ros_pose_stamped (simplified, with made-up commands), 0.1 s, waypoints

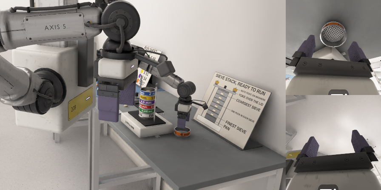R 386 -470 483, 0 0 -100, 0 -100 0, 94. L 400 545 73, 0 0 -100, -5 -100 0, 94. Base. Camera 600 -1109 721, -23 93 -30, 96 26 5
right_pose: {position: {x: 0.3861, y: -0.4701, z: 0.4831}, orientation: {x: -1.000, y: 0.000, z: 0.000, w: 0.000}}
right_gripper: {position: 0.0940}
left_pose: {position: {x: 0.4000, y: 0.5447, z: 0.0725}, orientation: {x: -1.000, y: 0.027, z: -0.001, w: 0.001}}
left_gripper: {position: 0.0938}
base: {forward: 0.0000, left: 0.0000, turn_left: 0.000}

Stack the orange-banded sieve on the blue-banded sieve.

right_pose: {position: {x: 0.3858, y: -0.4698, z: 0.4833}, orientation: {x: -1.000, y: 0.000, z: 0.000, w: 0.000}}
left_pose: {position: {x: 0.3990, y: 0.5439, z: 0.0417}, orientation: {x: -1.000, y: 0.026, z: 0.003, w: 0.000}}
